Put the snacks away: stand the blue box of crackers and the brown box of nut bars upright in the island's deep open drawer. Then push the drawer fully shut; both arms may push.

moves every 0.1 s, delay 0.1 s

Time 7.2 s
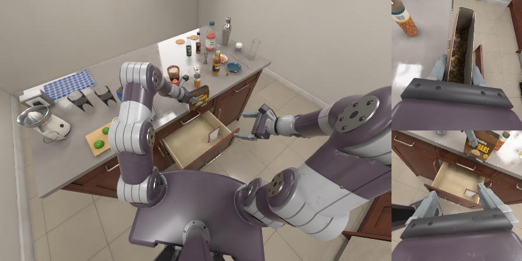C559 R551627333442567546541476588094e561533270 L502653400563566540553501415047e462563330

L519540471500509499500e509521512
L514545476500507500500e509528515
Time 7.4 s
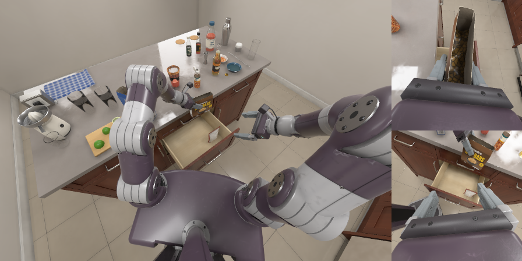C559 R551627333442567546541476588094e561534270 L507660393567566535547500412047e464565331

L511548479500506500500e508532515
L509550480500506500500e506537516
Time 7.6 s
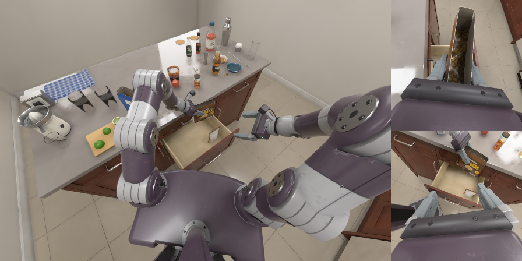C559 R551627333442567546541476588094e562533270 L510670389568566532542500409047e466571334

L507550481500505500500
L505550482500504500500
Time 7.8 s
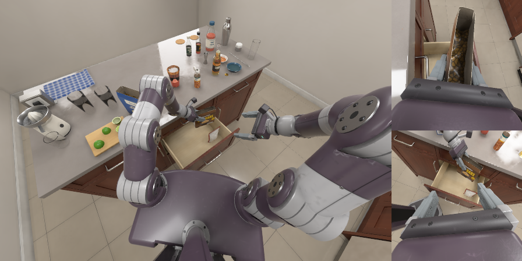C559 R551626333442567546541476588094e561533270 L512681385569566528538500408047e468578337

L504550482500503500500
L503551482501503500500
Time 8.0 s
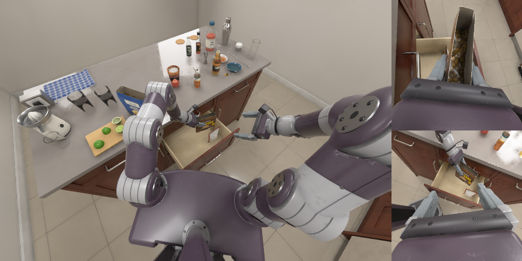C559 R551627333442567546541476588094e561533270 L514692382570566526536499407047e469587340

L503551483
L503551484500501500500
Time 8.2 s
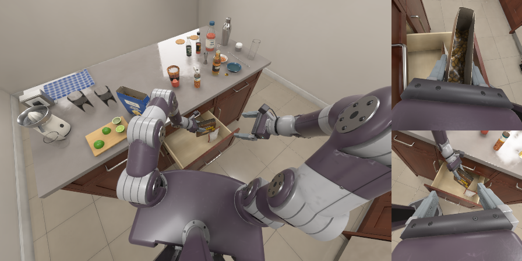C559 R551627333442567546541476588094e561533270 L515703378571566525533500406047e470597341

L502551484500501500500
L502551486
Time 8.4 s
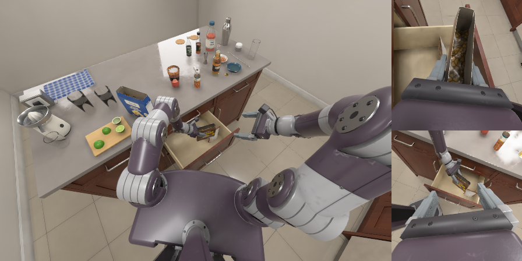C559 R551627333442567546541476588094e561533270 L515714375571566524533500405047e471607342

L503551488500498500500
L504547491500496500500
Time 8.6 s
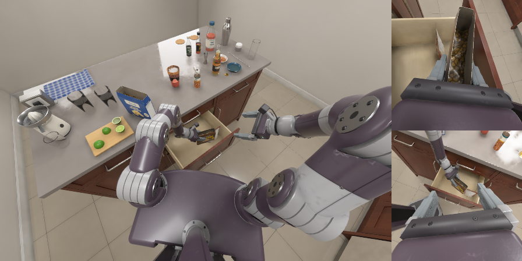C559 R551627333442567546541476588094e561533270 L516725372571566524532500405047e471617341

L504541493501496500500
L503530495501497500500
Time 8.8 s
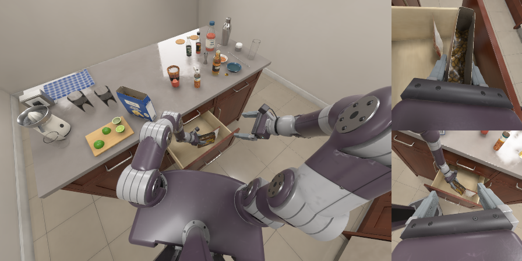C559 R551627333442567546541476588094e561533270 L517735371571566526535499406047e473628339

L502519496500497500500
L501508499
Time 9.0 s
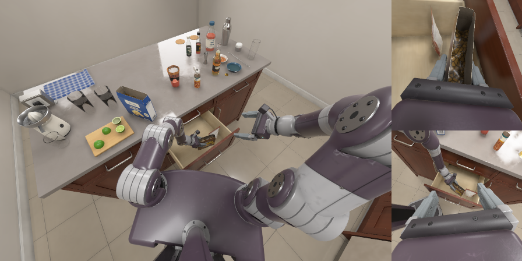C559 R551627333442567546541476588094e561533270 L518741370570566527537500407047e473635337

L500502499
hold
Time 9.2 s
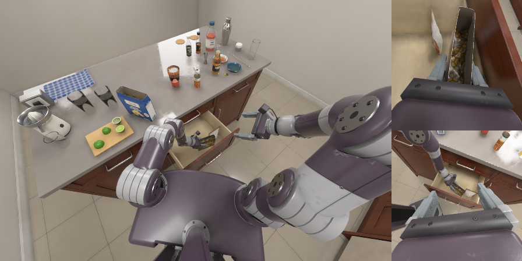C559 R551627333442567546541476588094e561533270 L518742370570566528538499407047e474637336

hold
hold
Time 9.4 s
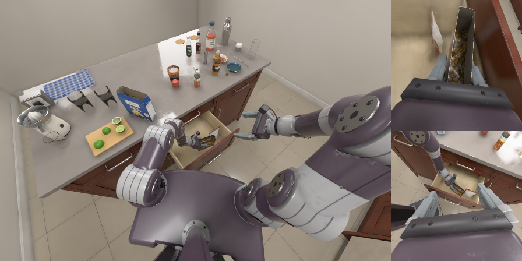C559 R551627333442567546541476588094e561533270 L518742370570566528538499407047e474637336

R500503499e501504501 L500502500e500503501
R500510499e501510501 L500509500e500510501
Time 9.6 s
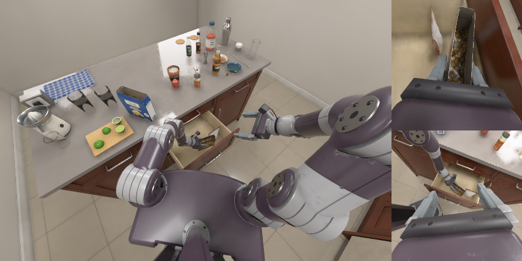C559 R551627333442567546541476588094e561533270 L518742370570566528538499407047e474637336

R499517499e500518500 L499517499e500518501
R499522499e500522501 L499522499e499523500
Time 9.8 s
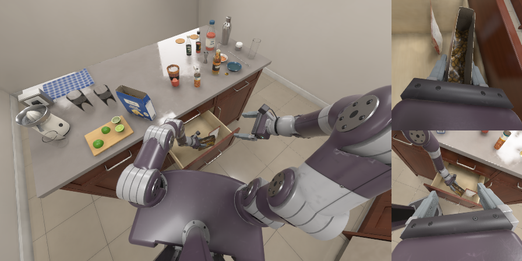C559 R551627333442567546541476588094e562533270 L518743370570566528538499407047e474637336

R499527499e502524504 L499526500e499528498
R500526499e503524504 L500525500e500527498
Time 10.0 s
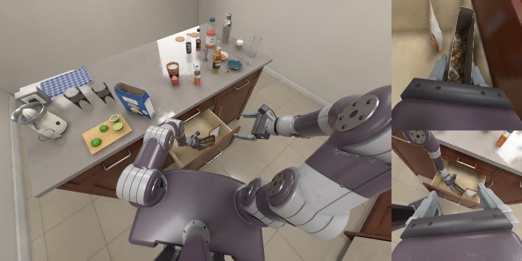C559 R551627333442567546541476588094e562532270 L518743370570566528538499407047e474637336

R500523499e501523501 L500522499e500524500
R499521498e500523500 L500521499501500500500e500522500
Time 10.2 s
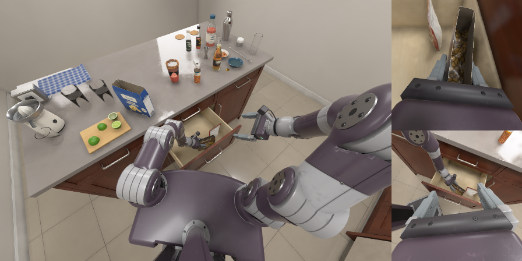C559 R551628333442567546541476588094e562533271 L518744370570566528538499407047e474638336

R499522498e500523500 L499522499e500523500
R499522499e500523500 L499522499e500523500
